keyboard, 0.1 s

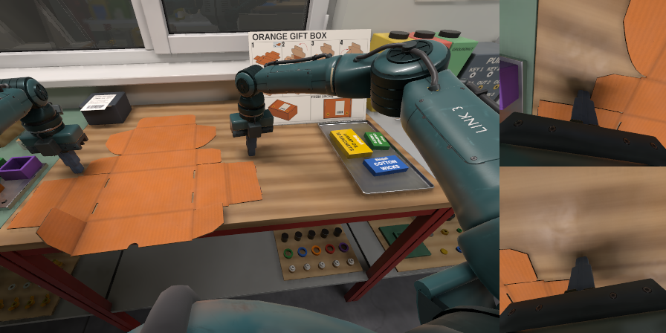R 5 398 502, 0 100 0, 97 0 23, 0. L -471 396 425, 0 100 -1, 99 0 14, 0. Base. Camera 1210, 0 68 74, 100 0 0

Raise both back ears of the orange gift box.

L> d7
